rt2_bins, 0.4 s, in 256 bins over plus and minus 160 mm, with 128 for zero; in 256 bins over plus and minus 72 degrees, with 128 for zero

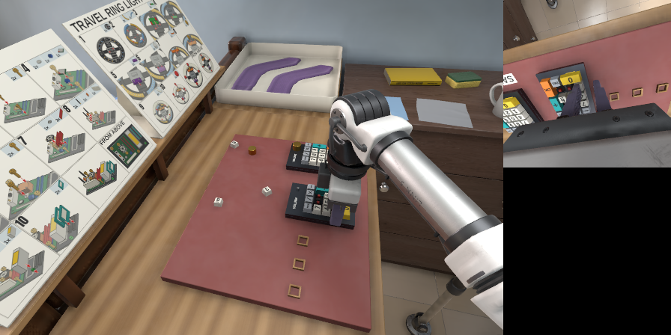R 575 77 930, 1 -1 -100, -2 100 -1, 24. Camera 606 467 1387, 25 -70 -67, -96 -28 -6

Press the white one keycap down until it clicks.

0 127 126 144 128 128 130 206
